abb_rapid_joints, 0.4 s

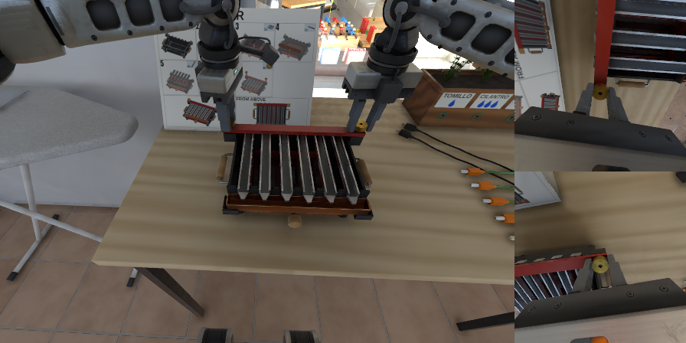R joints 89 40 -80 87 -92 99 43, 502 -207 123, 0 0 -100, 6 -100 0, 27. L joints 100 19 -97 77 -80 89 -44, 507 73 125, 0 0 -100, -98 18 0, 25. Torso joints 357. Base. Head 1 49. Camera 119 2 408, 66 1 -75, 2 -100 0
T_ROB_R: MoveAbsJ [88.5,40.3,-80.1,86.8,-91.8,98.7,43.1], vmax, fine, tool0;
T_ROB_R: g_MoveTo 26.7;
T_ROB_L: MoveAbsJ [100.0,19.5,-97.1,77.0,-79.9,88.6,-43.5], vmax, fine, tool0;
T_ROB_L: g_MoveTo 25.0;
Set_torso [357.4];
Set_base [0.0,0.0,0.0];
Set_head [1.2,48.9];

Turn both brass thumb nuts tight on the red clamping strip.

T_ROB_R: MoveAbsJ [88.7,40.6,-80.3,87.4,-91.6,98.8,95.5], vmax, fine, tool0;
T_ROB_R: g_MoveTo 0.0;
T_ROB_L: MoveAbsJ [98.2,19.6,-94.3,77.0,-82.1,90.4,-95.8], vmax, fine, tool0;
T_ROB_L: g_MoveTo 0.0;
Set_base [0.0,0.1,0.0];
Set_head [1.2,48.8];
